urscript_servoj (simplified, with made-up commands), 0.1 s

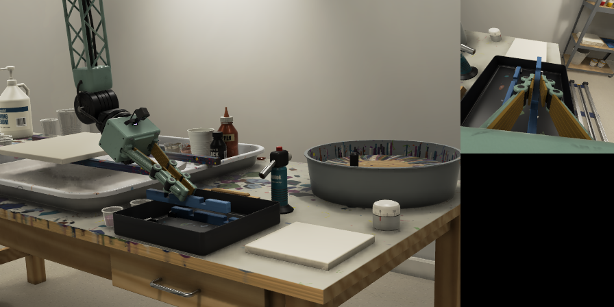R joints 7 60 116 84 -56 -4, 695 -359 887, 2 -84 -55, -100 -2 -1, 15. Torso joints 224. Base. Camera -361 -1372 1236, 76 62 -18, 63 -78 -4
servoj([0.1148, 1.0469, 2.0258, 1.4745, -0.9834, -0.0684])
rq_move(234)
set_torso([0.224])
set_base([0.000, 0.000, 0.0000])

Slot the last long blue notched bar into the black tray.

servoj([0.1204, 1.0514, 2.0272, 1.4914, -0.9900, -0.0754])
rq_move(255)
set_base([0.000, 0.000, -0.0004])
